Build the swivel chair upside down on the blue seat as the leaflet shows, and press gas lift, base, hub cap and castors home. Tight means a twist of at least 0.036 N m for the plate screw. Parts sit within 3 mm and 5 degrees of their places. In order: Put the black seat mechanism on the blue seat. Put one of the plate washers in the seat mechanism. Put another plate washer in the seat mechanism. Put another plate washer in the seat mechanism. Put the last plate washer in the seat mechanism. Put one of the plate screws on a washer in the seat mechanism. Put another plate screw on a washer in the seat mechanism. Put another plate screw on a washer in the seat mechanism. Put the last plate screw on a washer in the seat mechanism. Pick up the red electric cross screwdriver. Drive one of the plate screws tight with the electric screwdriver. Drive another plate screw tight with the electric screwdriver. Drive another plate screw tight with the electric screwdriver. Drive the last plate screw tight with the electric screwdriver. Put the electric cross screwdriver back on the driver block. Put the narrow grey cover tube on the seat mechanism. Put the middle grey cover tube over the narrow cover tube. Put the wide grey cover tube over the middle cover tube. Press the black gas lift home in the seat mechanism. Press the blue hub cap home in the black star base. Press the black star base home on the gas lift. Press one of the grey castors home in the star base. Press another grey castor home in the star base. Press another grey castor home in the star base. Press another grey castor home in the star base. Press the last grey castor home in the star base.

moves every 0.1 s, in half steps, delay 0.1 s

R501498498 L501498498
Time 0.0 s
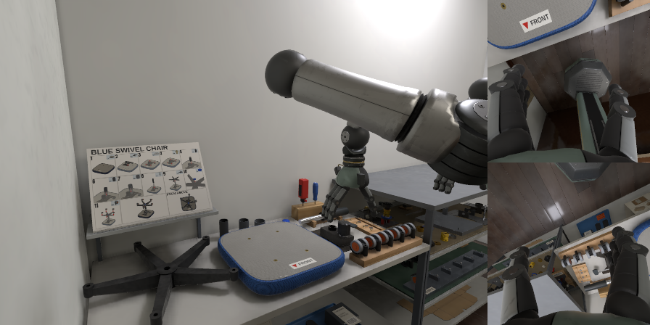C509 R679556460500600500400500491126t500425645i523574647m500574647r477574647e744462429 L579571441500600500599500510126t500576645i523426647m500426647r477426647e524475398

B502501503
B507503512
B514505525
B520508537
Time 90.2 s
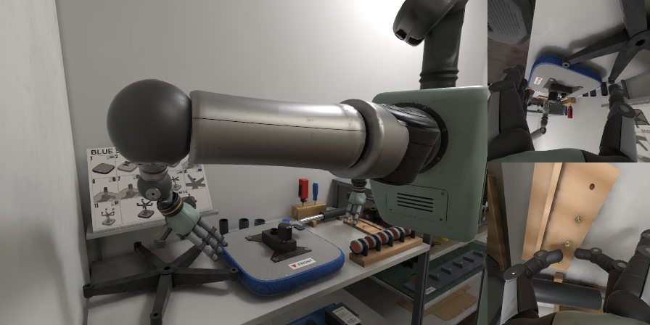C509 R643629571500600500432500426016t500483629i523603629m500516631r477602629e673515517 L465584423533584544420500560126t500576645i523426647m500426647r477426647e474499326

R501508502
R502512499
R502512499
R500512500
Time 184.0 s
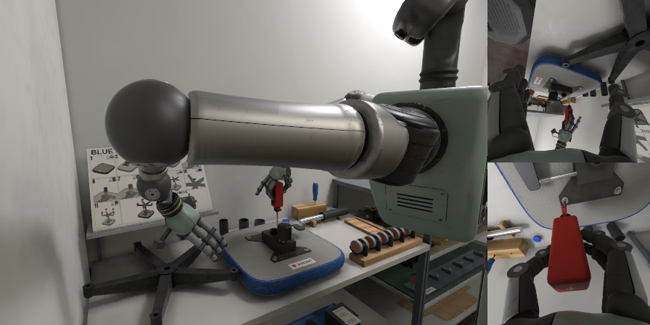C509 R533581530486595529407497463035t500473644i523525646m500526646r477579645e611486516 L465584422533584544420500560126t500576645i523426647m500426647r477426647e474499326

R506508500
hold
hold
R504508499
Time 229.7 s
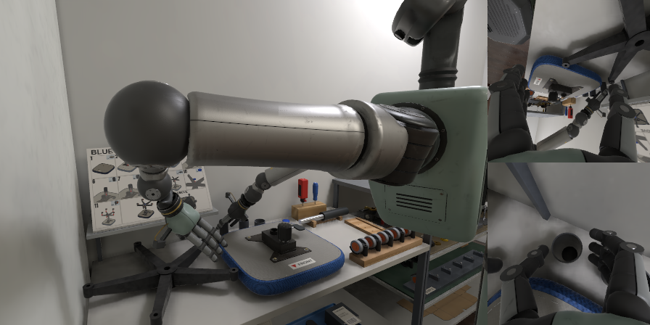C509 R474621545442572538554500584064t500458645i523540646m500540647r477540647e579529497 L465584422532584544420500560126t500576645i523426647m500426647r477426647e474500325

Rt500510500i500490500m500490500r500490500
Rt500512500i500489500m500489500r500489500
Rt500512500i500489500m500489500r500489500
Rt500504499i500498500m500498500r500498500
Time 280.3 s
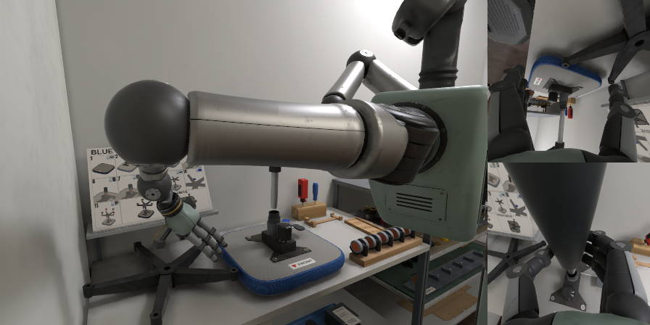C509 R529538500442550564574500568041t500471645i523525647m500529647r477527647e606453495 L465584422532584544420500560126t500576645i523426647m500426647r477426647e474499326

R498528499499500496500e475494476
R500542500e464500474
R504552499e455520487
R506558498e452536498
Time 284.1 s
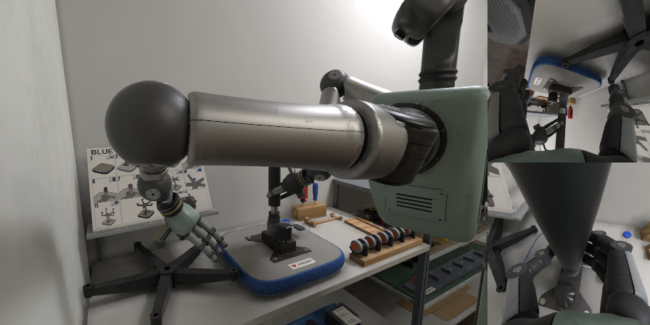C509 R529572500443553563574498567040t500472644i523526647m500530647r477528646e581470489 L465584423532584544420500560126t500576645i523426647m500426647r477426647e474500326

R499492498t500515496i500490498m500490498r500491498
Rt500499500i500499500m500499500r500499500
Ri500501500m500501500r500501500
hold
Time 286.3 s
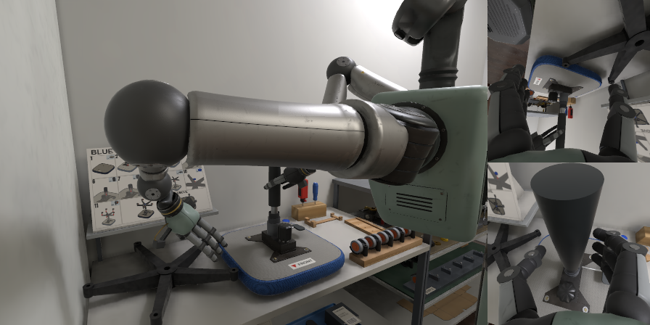C509 R530560498443552564574498568075t500453645i523545646m500546647r477546647e586458484 L465584422532584544420500560126t500576645i523426647m500426647r477426647e474499326

R512422491
R512422491
R512424491
R510432491
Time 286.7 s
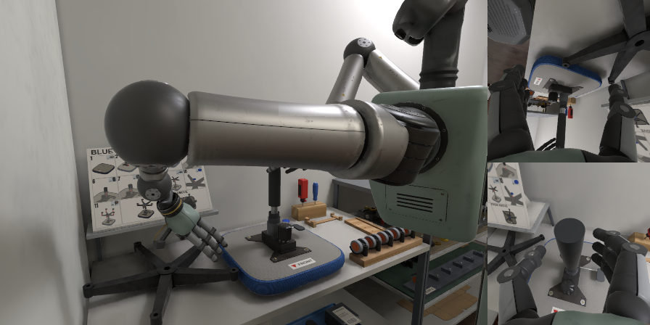C509 R532543496443552563574498568075t500453645i523545646m500546647r477546647e600446482 L465584422532584544420500560126t500576645i523426647m500426647r477426647e474500326

R508448492
R507466494
R504482499
hold
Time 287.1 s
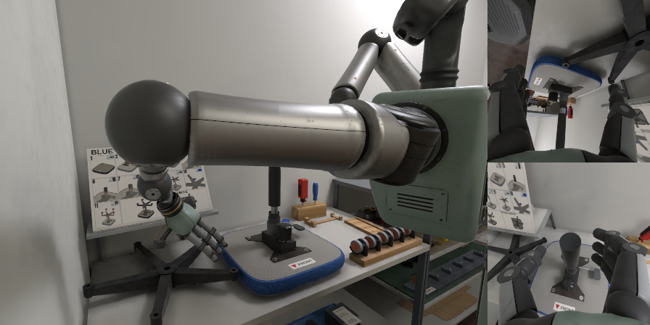C509 R533532494443552563574498568075t500453645i523545646m500546647r477546647e610440482 L465584422532584544420500560126t500576645i523426647m500426647r477426647e474500326

hold
R504500499
hold
Rt500498501i500503501m500501501r500503500
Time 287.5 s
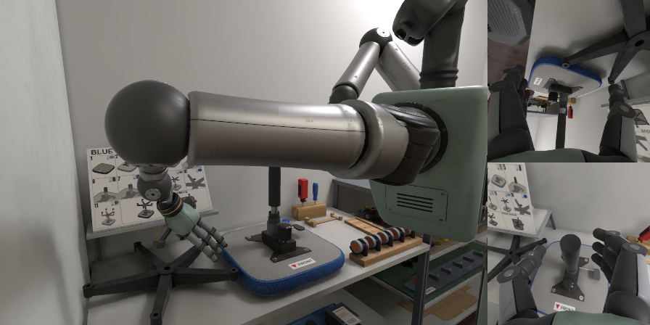C509 R533531494443552563574498568075t500453645i523545646m500546647r477546647e611440482 L465584422532584544420500560126t500576645i523426647m500426647r477426647e474500326

Rt500491503i500513500m500508502r500513500
Rt500481503i500537495m500518502r500537495
Rt500478501i500547487m500523500r500544490
Rt500481498i500538486m500519498r500538486
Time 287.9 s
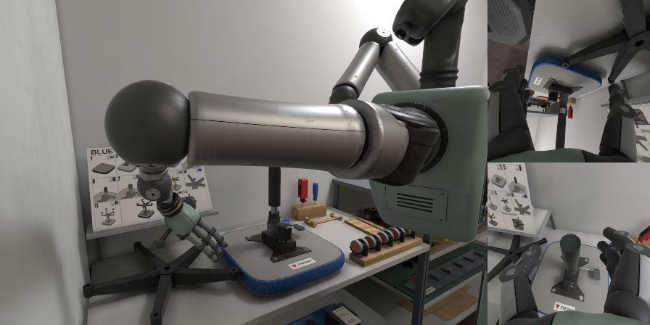C509 R533531494443552563574498568100t500441648i523570646m500559649r477570646e611440482 L465584422532584544420500560126t500576645i523426647m500426647r477426647e474500326

Rt500489498i500523487m500511498r500522487
Rt500493498i500511492r500511492
hold
Rt500497499r500504496
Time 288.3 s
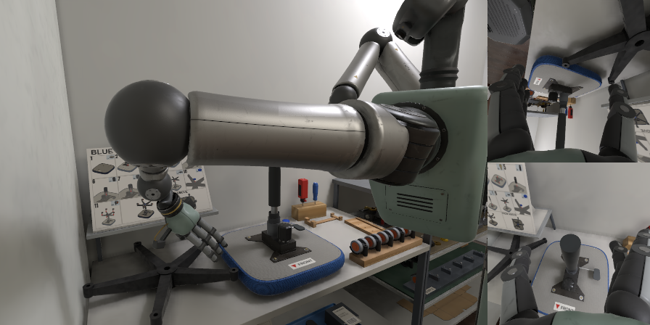C509 R533531494443552563574498568126t500427646i523601631m500574647r477599632e611440482 L465584422532584544420500560126t500576645i523426647m500426647r477426647e474500326

Li500498499r500498499
Rr500502498 Li500491496r500491496
Li500483491r500483491
Li500481489r500481489
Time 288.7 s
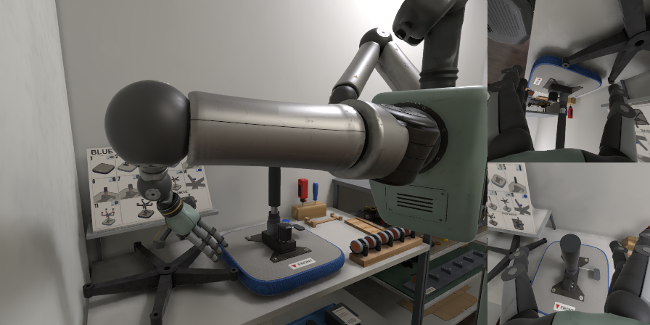C509 R533531494443552563574498568126t500424645i523602629m500574647r477602629e611440482 L465584422532584544420500560126t500576645i523421644m500426647r477421644e474500326

Li500481487r500481487
Li500486490r500486490
Lr500492494
Lr500496497
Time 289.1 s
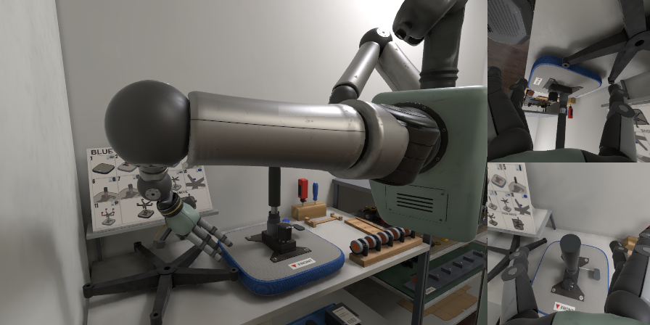C509 R533531494443552563574498568126t500424645i523602629m500574647r477603629e611440482 L465584422532584544420500560126t500576645i523399631m500426647r477399631e474500326

hold
R503498505497502503500t500504500m500497500 L501500502498496501500t500496500m500504500
R506500515493506506500t500507500m500493500 L496504507496492499500t500493500m500507500
R511502534485514512500t500510500m500490500e529512532 L489512520489482499500t500490500m500509500
R517502558472524520500t500511500m500490500e555522554 L477520531483470498500t500490500m500510500
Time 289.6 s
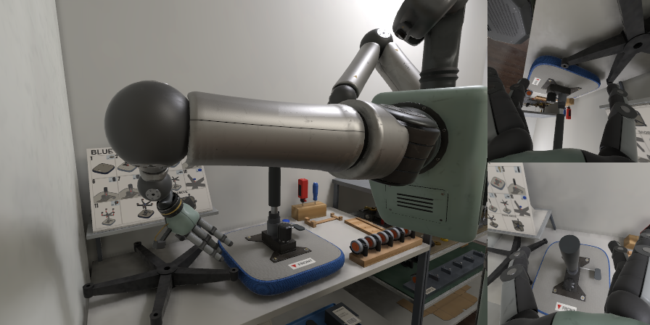C509 R534531496443553563575502566125t500428645i523602629m500570647r477603629e612440483 L464585423531584544418501557124t500572645i523397629m500430647r477397629e474500327

R522506575463532526500t500510500m500490500e570534571 L469526539481460499500t500491500m500510500
R522516585457538532500t500508500m500490500e575552580 L464532545480450501500t500492500m500510500
R522528585455542534500t500506499m500490499e568576588 L460536546478446502500t500494500m500504500
R522540583457544534500t500506499m500490499e558584580 L459536548480444501500m500499500
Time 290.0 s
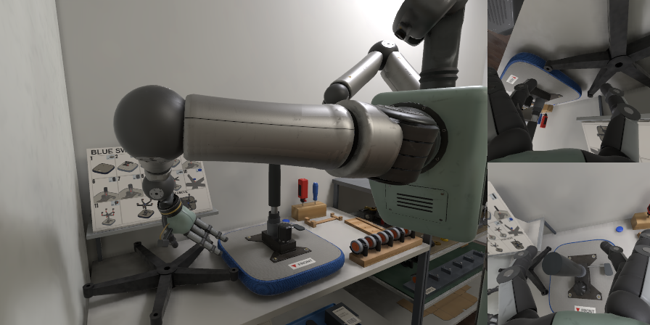C509 R537533511447559561585532543100t500440645i523602629m500557647r477603629e626448497 L457591431520590539405508530101t500561646i523397629m500442647r477397629e471500338

R521548581457546532500t500506500m500489500e551586567 L459536548484442502500t500497501i500501501m500513501r500502501
R521554579457548532500t500507500m500489500e547590560 L459538548486440504500t500504499i500500499m500501500r500501500
R522556575459548532500t500508500m500489500 L459536548489442505500t500501499m500501499r500500499
R521560573461548531500t500509500m500488500 L459536548491442506500t500498499m500498499r500498499
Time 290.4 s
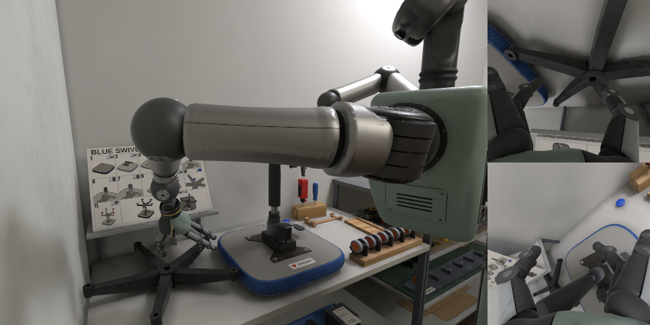C509 R541544529452567557580560497081t500446645i523602629m500545647r477603629e639467513 L446599441504595531401509485091t500558646i523398630m500450648r477399630e469503354

R518562570462550529500t500509500m500495500 L460538546494442508500t500488501i500500499m500517500r500500501
R517568566462552529500t500509500m500495500 L460538546496444509500t500498500i500497497m500499500r500499500
R516572562464554528500t500509500 L466536538498452507500t500499500i500498498
R516576560464556528500t500508500e498548515 L475530529500462506500t500502499i500498498
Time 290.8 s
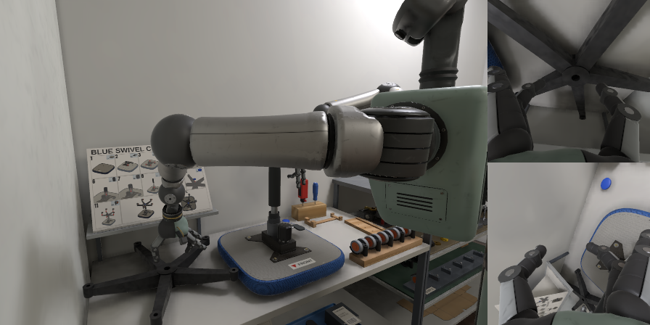C509 R545558545458574553555567451063t500455645i523602629m500536647r477603629e644480519 L437608452487596524416503445081t500553646i523402634m500455647r477397629e471509371

R513574557466554528500t500504500e491544513 L484522519500476506500
R515572556465556526500t500505500e487544512 L493514506501488504500
R515572556467556525500t500502500m500496500e482546511 L498506501
R513576557469558525500t500507499i500498501m500488498r500496503
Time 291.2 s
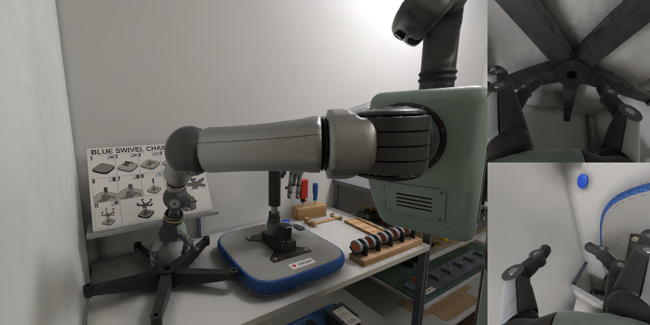C509 R548576559465580549513556418054t500462645i523602629m500534647r477603629e643490522 L432613456479596520429500429091t500555645i523404635m500447647r477398629e473514379

R512578553471558522500t500502500i500500499m500501500r500500501
R513582548471560522500i500501499m500503501
R512584544473562522500m500506501
R512586544474564519500r500501499
